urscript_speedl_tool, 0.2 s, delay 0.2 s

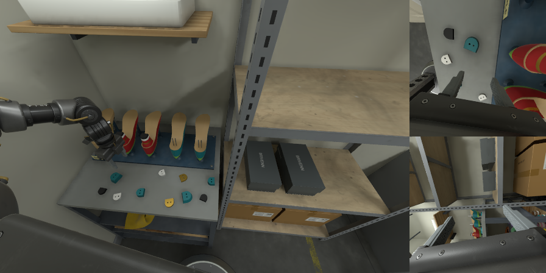R 215 777 -106, 14 -10 98, 14 99 8, 110. L -400 611 422, 0 100 0, 29 0 96, 61. Base. Camera 751, 0 73 69, 100 0 0

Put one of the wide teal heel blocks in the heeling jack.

speedl(in_tool([0.000, 0.000, 0.000, 0.00, 0.00, 0.00]), a=5) # right
rq_move(0) # right
speedl(in_tool([0.076, -0.064, 0.152, -0.02, 0.01, 0.25]), a=5) # left
rq_move(105) # left
set_base([0.000, 0.000, 0.00])
